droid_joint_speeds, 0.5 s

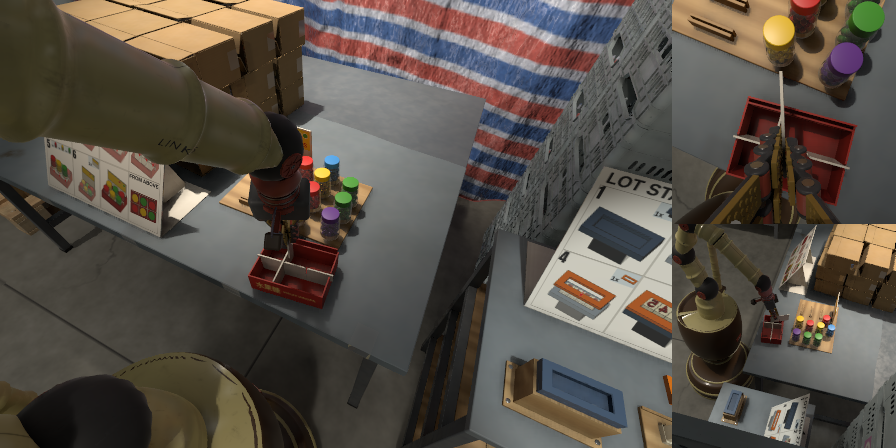R joints -1 -26 38 118 15 37 -44, 425 49 139, 22 15 -96, 56 -83 -1, 2. Torso joints 54. Base. Camera 136 -225 632, 57 33 -76, 54 -84 4

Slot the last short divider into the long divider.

[0.16, -0.11, 0.03, 0.19, -0.11, -0.17, 0.43, 1.00, 0.000, 0.000, 0.000, 0.000]
